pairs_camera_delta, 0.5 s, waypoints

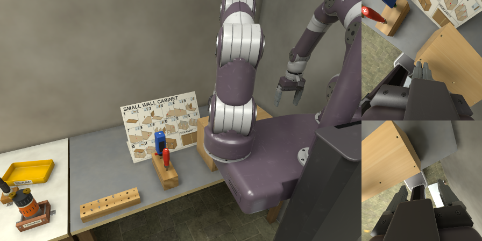R 488 -83 1046, 1 82 57, 100 -5 5, 80. L 148 4 991, -11 75 65, 62 -45 64, 6. Base. Camera 1659, -2 -82 -57

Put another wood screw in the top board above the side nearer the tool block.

R: position x=+0 y=+0 z=+0 | L: position x=-1 y=+10 z=+5 grip=-6 | base forward=+0 left=+0 turn_left=+0.0
